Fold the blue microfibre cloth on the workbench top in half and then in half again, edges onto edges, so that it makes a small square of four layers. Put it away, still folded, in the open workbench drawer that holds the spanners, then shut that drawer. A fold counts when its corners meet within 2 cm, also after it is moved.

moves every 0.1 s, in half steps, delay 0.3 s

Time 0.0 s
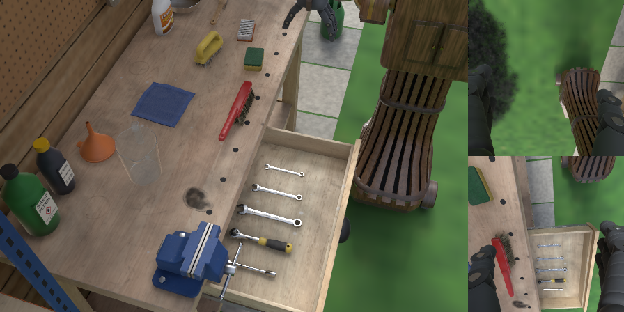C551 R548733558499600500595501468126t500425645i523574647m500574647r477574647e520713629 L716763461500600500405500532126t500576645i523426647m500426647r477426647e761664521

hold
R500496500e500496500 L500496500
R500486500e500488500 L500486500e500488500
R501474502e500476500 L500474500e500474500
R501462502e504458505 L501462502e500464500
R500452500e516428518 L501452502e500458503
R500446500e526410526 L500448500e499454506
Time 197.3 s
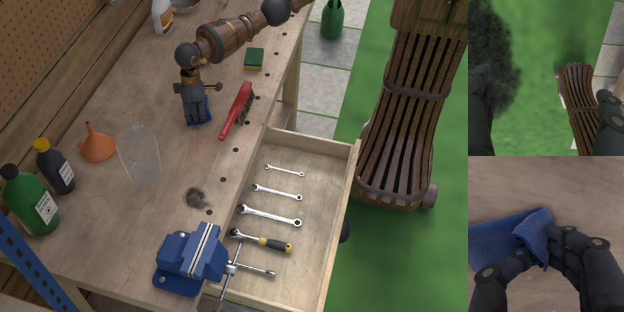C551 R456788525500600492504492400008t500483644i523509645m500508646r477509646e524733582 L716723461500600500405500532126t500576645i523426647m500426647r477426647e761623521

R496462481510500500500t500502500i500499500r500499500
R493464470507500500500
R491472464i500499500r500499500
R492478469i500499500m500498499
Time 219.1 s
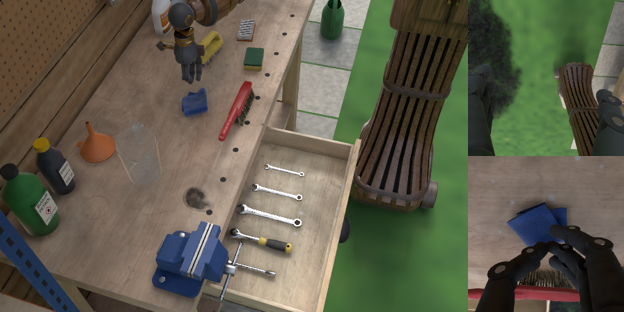C551 R453766545500600498519502598000t500494645i523513647m500507648r477510646e517719605 L716723461500600500405500532126t500576645i523426647m500426647r477426647e761623521

R524440455490506503500
R523444454485504503500
R522448455482504503500
R520452459484504505500
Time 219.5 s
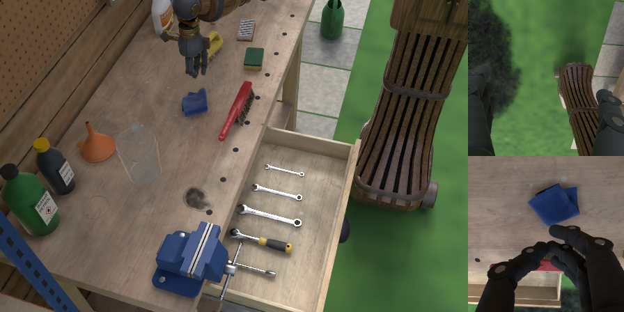C551 R458753536499600497524503597000t500494645i523513647m500507648r477512647e516719597 L716723460500600500405500532126t500576645i523426647m500426647r477426647e761623521

R515462467487502502500
R511470475491502501500
R507484485
R502494496497500500500
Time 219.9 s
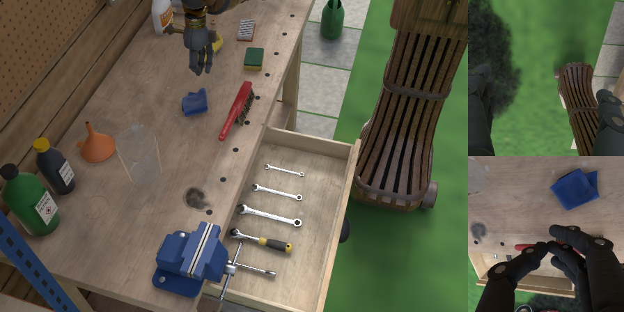C551 R463741526495599486527515595000t500494645i523513647m500507648r477512647e516718596 L716723461500600500405500532126t500576645i523426647m500426647r477426647e761623521

hold
hold
R497516512500498500500t500496500i500497500m500503498r500498500
R490534524500496500500t500486500i500505500m500511499r500506500
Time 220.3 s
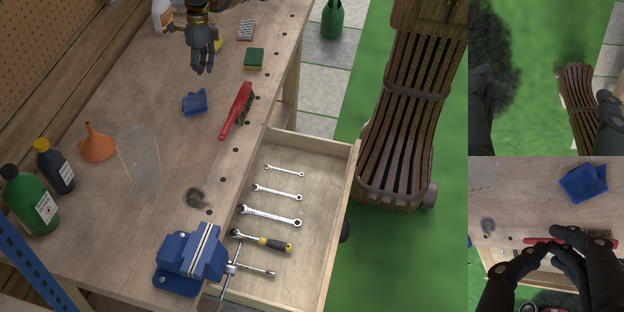C551 R465737523495598481527520594000t500494645i523513647m500507648r477512647e516718594 L716723460500600500405500532126t500576645i523426647m500426647r477426647e761623521

R484550536500496500500t500480500i500514500m500519498r500514500
R482558543500494500500t500480501i500515500m500517500r500515500
R479566550502492499500t500486500
R477574554502492499500
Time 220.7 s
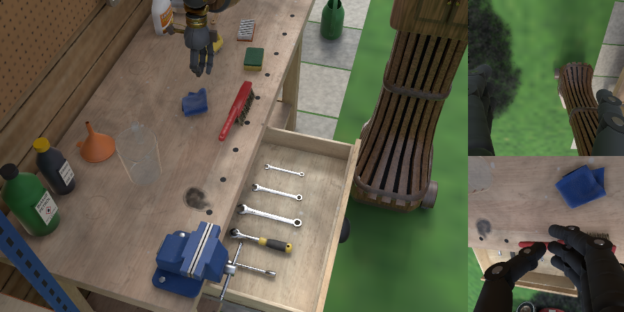C551 R463742526495598481526520595006t500488645i523514647m500512647r477514647e516717599 L716723460500600500405500532126t500576645i523426647m500426647r477426647e761623521

R475578555499492498500
R475578555499492498500
R477572554500494500500
R481566548502494499500
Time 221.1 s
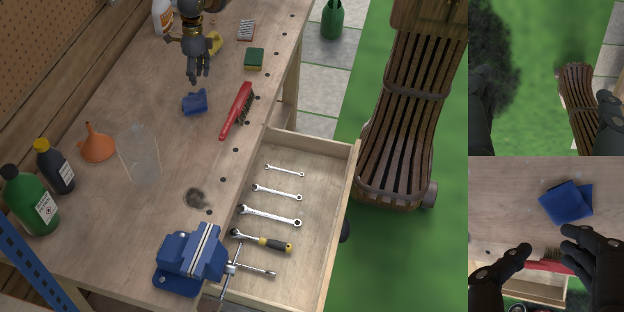C551 R459756535497598482521518596036t500473645i523527647m500526647r477527647e515710611 L716723461500600500405500532126t500576645i523426647m500426647r477426647e761623521

R482556540502494499500
R486548532500494500500
R489538525
R492526520503498500500
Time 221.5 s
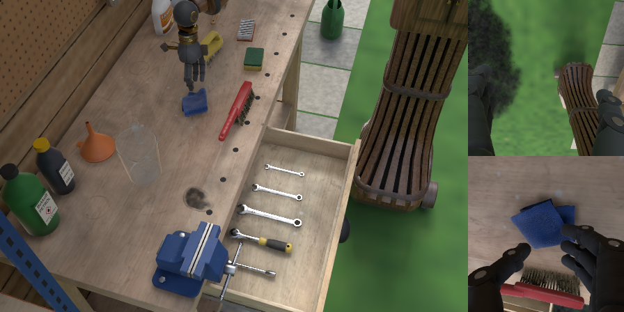C551 R454773547499598482515518597038t500471645i523527647m500527647r477527647e515704617 L716723461500600500405500532126t500576645i523426647m500426647r477426647e761623521

R497514510
R500504503500498500500
hold
hold
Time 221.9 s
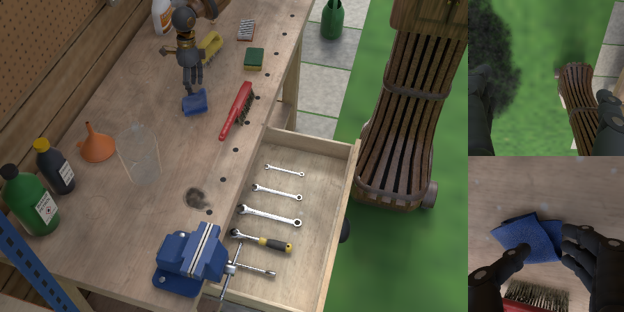C551 R452781552500598482512518598038t500471645i523527647m500527647r477527647e516709618 L716723461500600500405500532126t500576645i523426647m500426647r477426647e761623521

hold
hold
R501498502
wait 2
R502498499
